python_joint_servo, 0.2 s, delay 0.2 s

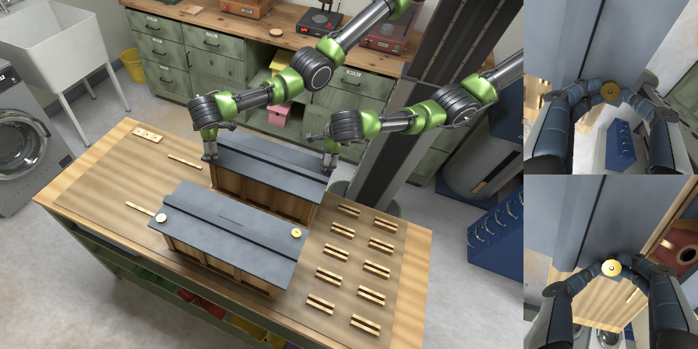R joints 35 51 41 -38 -107 -72, 563 -635 215, 0 0 -100, 86 51 0, 21, tips 0 -20 144, 12 17 146, -12 19 146. L joints -48 44 54 39 -110 78, 443 -274 216, 0 0 -100, -94 -34 0, 21, tips 0 21 144, 12 -20 146, -12 -15 145. Torso joints 792. Base. Camera 1113 -236 936, -58 -23 -78, -41 91 4
right.servo_j([0.608, 0.891, 0.712, -0.658, -1.865, -1.249])
right.gripper.move(0.021)
right.move_thumb(0.000, -0.020, 0.144)
right.move_index(0.012, 0.017, 0.146)
right.move_middle(-0.012, 0.019, 0.146)
left.servo_j([-0.835, 0.774, 0.934, 0.681, -1.924, 1.354])
left.gripper.move(0.021)
left.move_thumb(0.000, 0.021, 0.144)
left.move_index(0.012, -0.020, 0.146)
left.move_middle(-0.012, -0.015, 0.145)
torso.move(0.792)
base.move(0.000, 0.000, 0.000)

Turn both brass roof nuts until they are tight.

right.servo_j([0.609, 0.897, 0.705, -0.656, -1.870, -1.241])
right.gripper.move(0.023)
right.move_index(0.012, 0.018, 0.145)
right.move_middle(-0.012, 0.021, 0.146)
left.servo_j([-0.836, 0.775, 0.936, 0.680, -1.925, 1.356])
left.gripper.move(0.023)
left.move_thumb(0.000, 0.022, 0.144)
left.move_middle(-0.012, -0.017, 0.145)
